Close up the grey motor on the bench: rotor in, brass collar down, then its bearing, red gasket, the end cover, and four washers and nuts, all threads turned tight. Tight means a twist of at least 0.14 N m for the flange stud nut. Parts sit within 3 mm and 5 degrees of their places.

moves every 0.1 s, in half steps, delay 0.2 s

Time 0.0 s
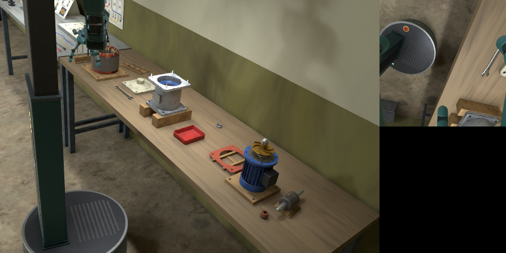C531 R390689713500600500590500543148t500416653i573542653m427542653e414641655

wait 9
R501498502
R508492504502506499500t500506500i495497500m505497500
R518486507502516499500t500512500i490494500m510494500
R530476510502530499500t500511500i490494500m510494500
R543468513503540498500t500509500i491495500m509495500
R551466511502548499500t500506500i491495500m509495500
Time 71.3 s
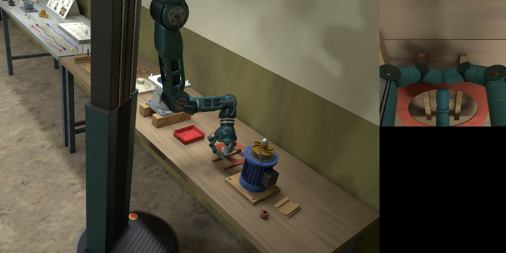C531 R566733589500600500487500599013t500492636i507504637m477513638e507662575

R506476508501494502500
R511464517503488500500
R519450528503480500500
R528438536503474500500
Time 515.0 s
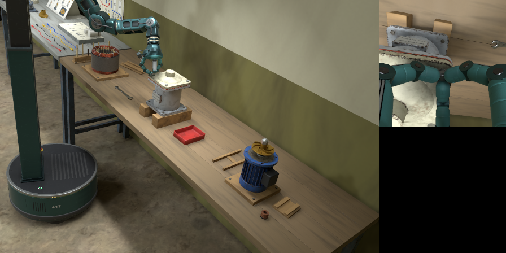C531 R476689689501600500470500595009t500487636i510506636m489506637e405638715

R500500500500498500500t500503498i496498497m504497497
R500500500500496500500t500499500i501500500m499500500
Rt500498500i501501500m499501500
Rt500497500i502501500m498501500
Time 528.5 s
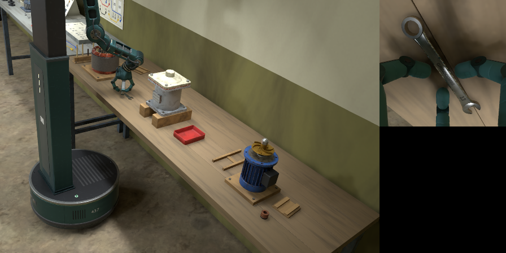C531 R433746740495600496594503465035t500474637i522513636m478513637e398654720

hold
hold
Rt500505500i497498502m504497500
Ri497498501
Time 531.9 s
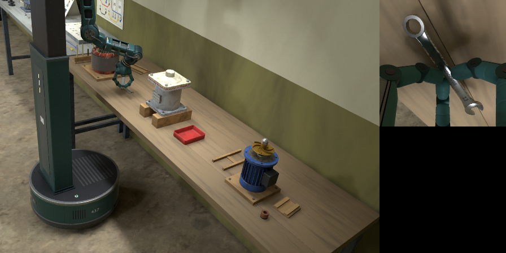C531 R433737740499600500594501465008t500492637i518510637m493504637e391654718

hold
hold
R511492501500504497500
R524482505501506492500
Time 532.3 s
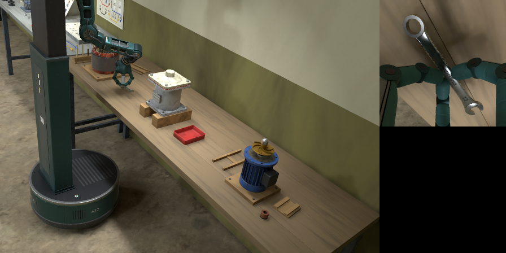C531 R433735740499600500594501465008t500492637i518510637m493504637e390654718

R543466510501512489500
R561452514502516486500
R576444517502518483500
R581440521503520485500
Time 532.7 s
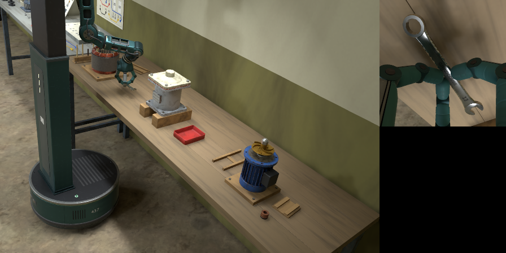C531 R438731741504600501592496461008t500492637i518510637m493504637e391654718

R584438524503522488500
R584438527504522489500
R584440527504520492500
R582438525505520494500
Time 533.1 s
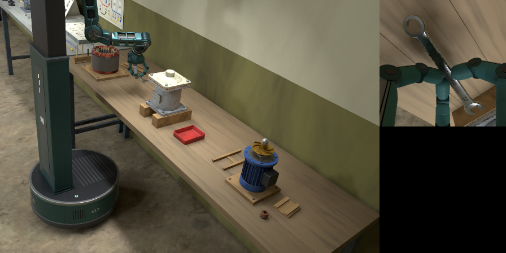C531 R456718745515599501584488447008t500492637i518510637m493504637e398654720

R583436522506522495500
R583436519505522496500
R582434515504524499500
R581430511506524501500
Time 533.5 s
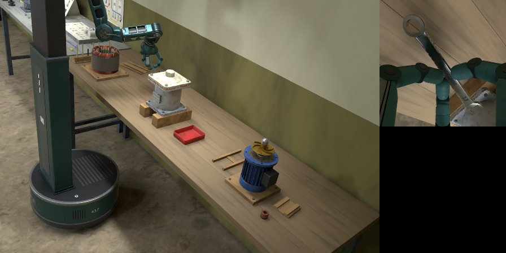C531 R472706750520598502575486436008t500492637i518510637m493504637e411651723

R580428502507526502500
R578428493505528504500
R577428479504530505500
R573428467505532506500
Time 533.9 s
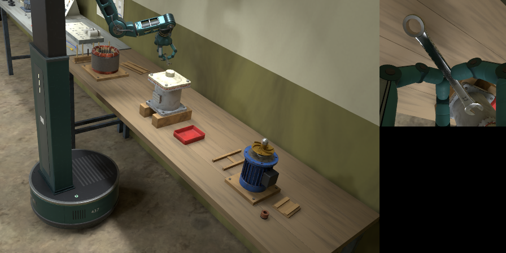C531 R492690753520598502560489421008t500492637i518510637m493504637e428645725

R566432452505534506500
R559436439505534506500
R551444425503534508500
R541452415503534508500
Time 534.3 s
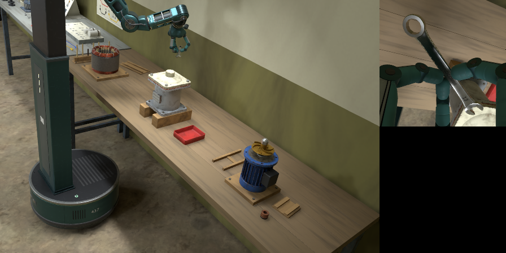C531 R508674746515599501540495408008t500492637i518510637m493504637e443635723

R531460406503534508500
R523466402500534507500
R514474396500534507500
R505482395500532507500
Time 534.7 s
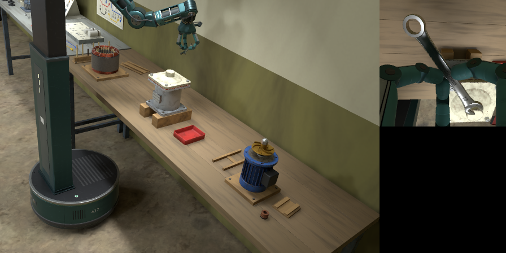C531 R516665731510599501518499402008t500492637i518510637m493504637e452627714

R494490394500532507500
R488494396501530504500
R481500403501528504500
R480504415501524504500
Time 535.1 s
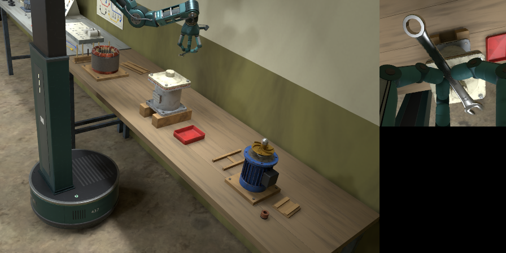C531 R519660705504600500490500400008t500492637i518510637m493504637e454623702

R482506438500518503500
R488506464498510501500
R493504485
hold
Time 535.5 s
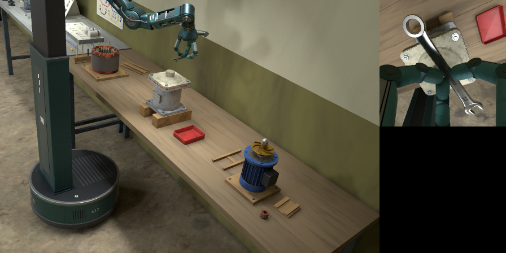C531 R515660687501600501472501404008t500492637i518510637m493504637e451623693

R500498500498500501500
hold
B501500500
B509500500
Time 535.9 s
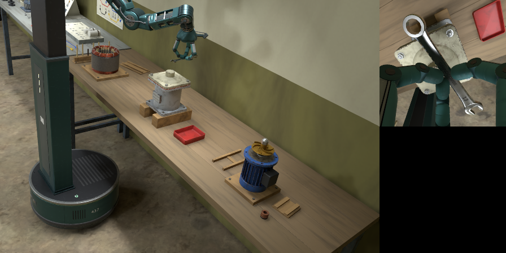C531 R514661685500600500471500404008t500492637i518510637m493504637e450623692

B522500500
B537500500
B549500500
B556500500
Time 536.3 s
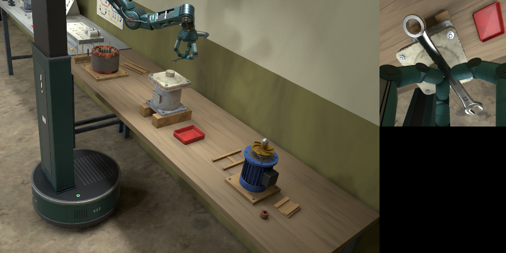C531 R516660687500600500471500404008t500492637i518510637m493504637e454623695

R508504507 B555500499
B549500499
B539500500
B525500500
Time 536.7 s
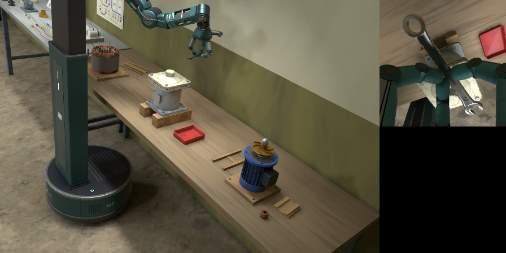C531 R536661702500600500471499404008t500492637i518510637m493504637e471623709

B510500500
hold
hold
hold
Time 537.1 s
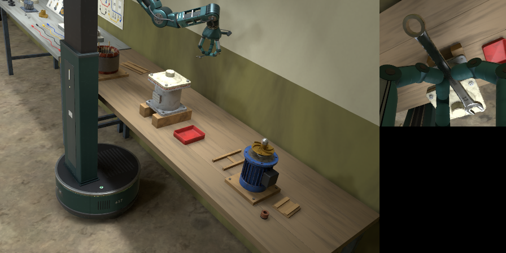C531 R545661710499600499471499404008t500492637i518510637m493504637e481623716

hold
hold
R500512500498498501500
R492526496497496502500
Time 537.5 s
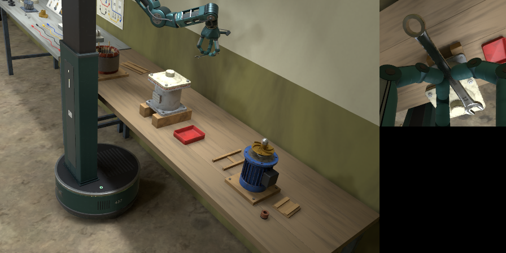C531 R543660708500600500471500404008t500492637i518510637m493504637e480623716

R484548492495492504500
R480568490494492502500
R480578490498498497500
R481578492501504492500
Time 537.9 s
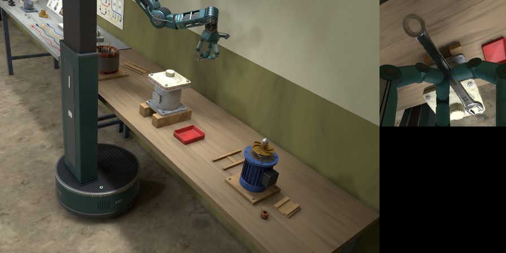C531 R542667708498600498474497403008t500492637i518510637m493504637e479624717

R487558493502506493500
R492534496502504496500
R496516498500502497500
hold
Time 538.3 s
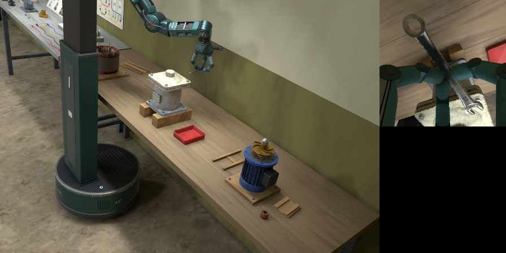C531 R539681706501600497473498404008t500492637i518510637m493504637e473631717

hold
hold
hold
hold
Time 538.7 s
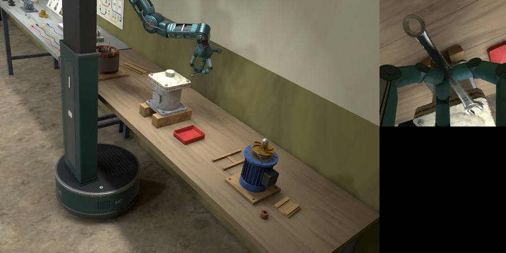C531 R538684706503600498472499404008t500492637i518510637m493504637e472632717

R497506500498500501500
R497516500497498502500
R497522500497498502500
R497518500497498502500
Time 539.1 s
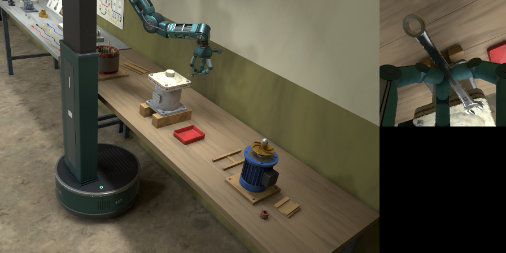C531 R538685706502600497472498404008t500492637i518510637m493504637e472632718

R497510500
hold
R500500500
hold
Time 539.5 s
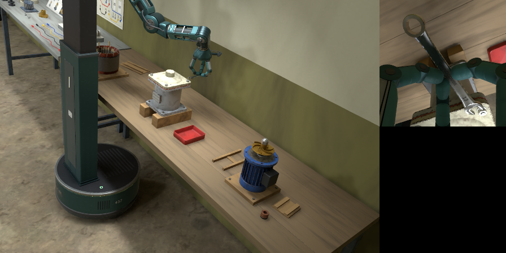C531 R537689705501600495474496404008t500492637i518510637m493504637e472632718

R499500498
R498500494500502500500
R497500490501504502500
R496500488503504500500
R496500488
R495500491
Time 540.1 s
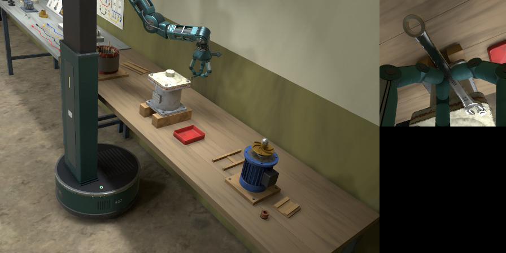C531 R537689704500600496472496404008t500492637i518510637m493504637e472631717

R495498494
R496498495
R496500495
R496500495
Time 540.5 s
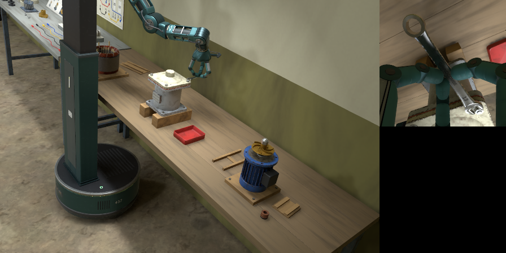C531 R536689702501600497472497404008t500492637i518510637m493504637e471631716

hold
hold
R500498503
R505498509
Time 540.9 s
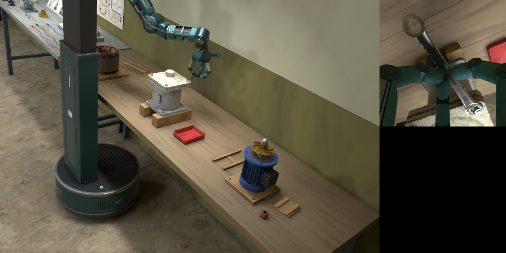C531 R536689702501600497472497404008t500492637i518510637m493504637e471631716

R508500514
R508500514
R506500511
hold
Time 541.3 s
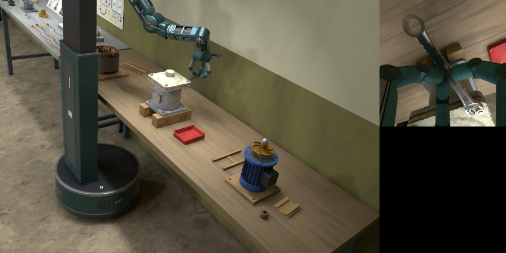C531 R537689703501600497471497404008t500492637i518510637m493504637e472631717

hold
hold
R499498498500502500500
R500498497499504498500
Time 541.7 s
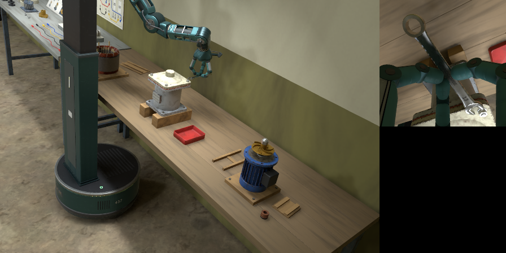C531 R538689705500600496471497404008t500492637i518510637m493504637e472631717

R502500496499506498500
R502500493499508498500
R502498493499508498500
R502498493499506498500
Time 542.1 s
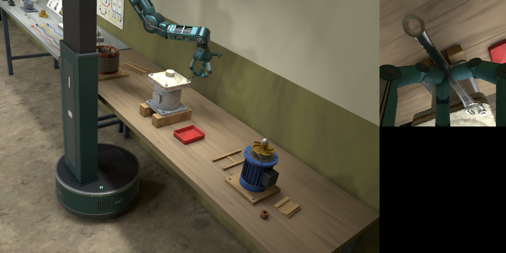C531 R538689704501600496469497405008t500492637i518510637m493504637e472632717

R502498493499506498500
R501498494499506498500
R502498496499508498500
R504498495499508498500
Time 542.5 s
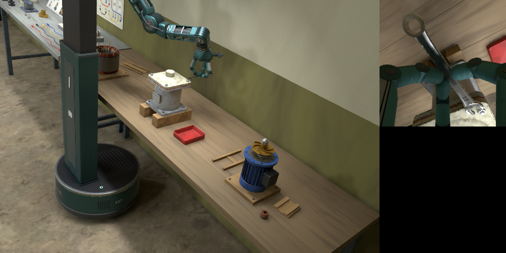C531 R539689703502600495464496407008t500492637i518510637m493504637e471632717

R502498493498506497500
R501500494498506497500
R500500493499506498500
R500498493
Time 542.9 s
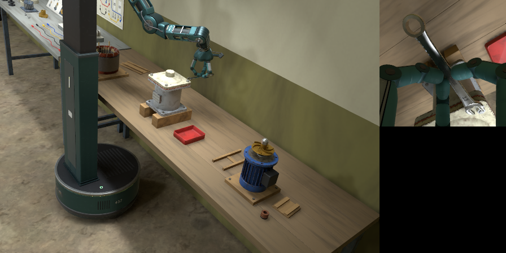C531 R539688701503600494459496409008t500492637i518510637m493504637e470633717

R497498492500502500500
R495500494
R495500496
R496498498
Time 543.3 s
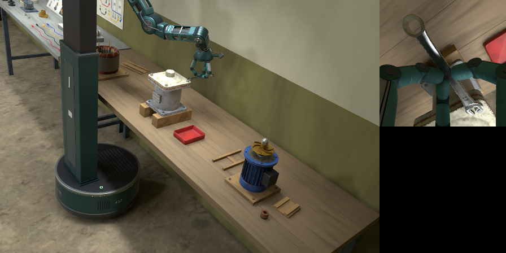C531 R539689700504600493456496410008t500492637i518510637m493504637e470633717

hold
hold
hold
R499500498501500502500
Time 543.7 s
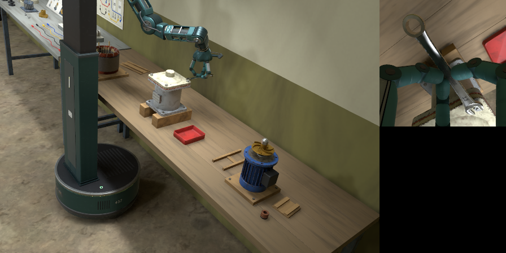C531 R538689699504600493456496410008t500492637i518510637m493504637e469633717

R498500497
R498500494502500503500
R498502494504500505500
R500500493502506503500
R504500489501514502500
